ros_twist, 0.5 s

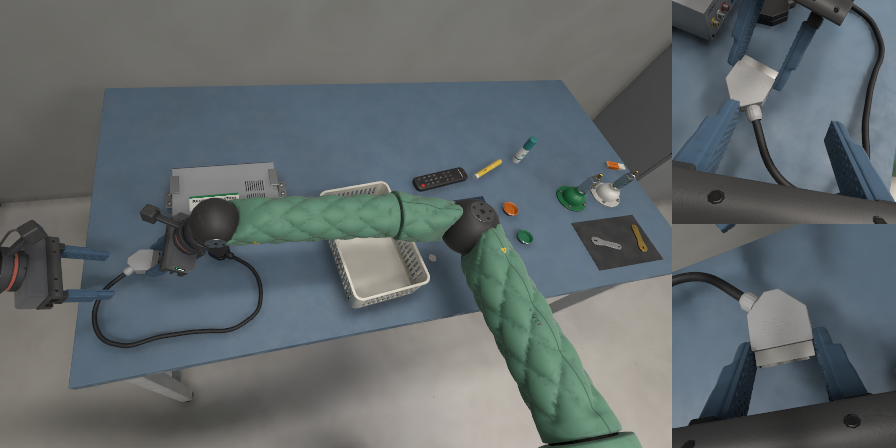R 812 272 52, 21 63 -74, 95 -32 0, 46. L 782 353 109, -1 -71 -70, -100 1 0, 70. Camera 420 153 785, 41 -32 -85, -39 -91 15

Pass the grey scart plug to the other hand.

right_twist: {linear: {x: -0.054, y: 0.004, z: 0.011}, angular: {x: -0.01, y: 0.00, z: 0.50}}
right_gripper: {position: 0.036}
left_twist: {linear: {x: -0.002, y: -0.001, z: -0.002}, angular: {x: 0.00, y: 0.00, z: 0.00}}
left_gripper: {position: 0.070}
